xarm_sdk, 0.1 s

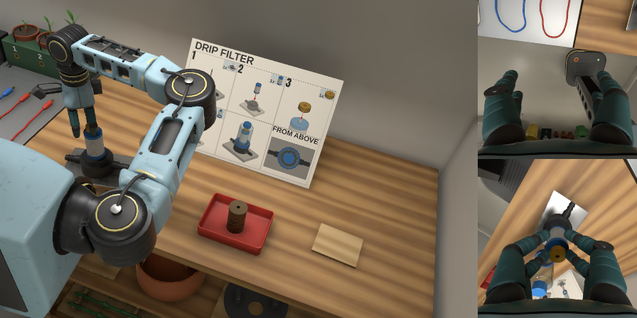R 433 35 161, -1 0 -100, 81 59 -1, 19, tips 18 -18 131, 19 18 131, -19 19 131, -19 -19 131. L 287 330 233, 0 0 -100, 0 -100 0, 112, tips 19 66 131, 19 -66 131, -19 -66 131, -19 66 131. Base. Camera -304 -441 896, 71 9 -69, 23 -97 11
right.set_servo_cartesian([433.4, 35.1, 161.3, -179.7, -0.2, 126.0])
right.set_gripper_position(145)
right.move_thumb(18.4, -17.7, 130.8)
right.move_index(18.6, 17.5, 131.1)
right.move_middle(-18.6, 19.0, 131.5)
right.move_ring(-18.6, -18.7, 131.3)
left.set_servo_cartesian([287.2, 330.0, 233.3, 179.9, 0.1, 0.0])
left.set_gripper_position(850)
left.move_thumb(18.6, 66.1, 131.0)
left.move_index(18.6, -66.1, 131.0)
left.move_middle(-18.6, -66.1, 131.0)
left.move_ring(-18.6, 66.1, 131.0)
base.move(0.0, 0.0, 0.0)

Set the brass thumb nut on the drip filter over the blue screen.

right.set_servo_cartesian([444.2, 38.7, 161.7, -179.8, -0.1, 90.0])
right.set_gripper_position(148)
right.move_thumb(18.4, -17.9, 130.9)
right.move_index(18.6, 18.4, 131.3)
right.move_middle(-18.6, 0.0, 124.5)
right.move_ring(-18.6, -0.5, 124.3)
left.set_servo_cartesian([287.0, 329.8, 233.6, 179.9, 0.1, 0.0])
base.move(-0.1, -0.1, 0.0)
